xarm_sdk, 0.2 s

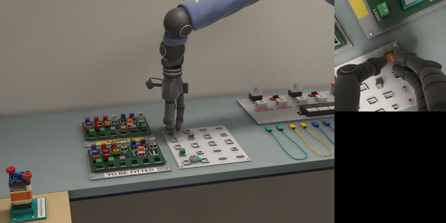R 852 -176 29, 2 -3 -100, 30 -95 3, 9, tips 0 -17 176, 15 15 178, -15 15 178. Base. Camera 6 1234 774, 48 -78 -39, -85 -52 -1
arm.set_servo_cartesian([852.4, -175.7, 28.7, 178.0, -0.6, 17.5])
arm.set_gripper_position(52)
arm.move_thumb(0.0, -16.8, 176.3)
arm.move_index(15.2, 14.9, 178.2)
arm.move_middle(-15.2, 15.1, 177.7)
base.move(0.0, 0.0, 0.0)

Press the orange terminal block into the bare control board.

arm.set_servo_cartesian([852.4, -175.6, 28.7, 178.0, -0.6, 17.5])
arm.set_gripper_position(19)
arm.move_thumb(0.0, -15.4, 176.3)
arm.move_index(15.2, 12.5, 177.7)
arm.move_middle(-15.2, 11.2, 177.7)
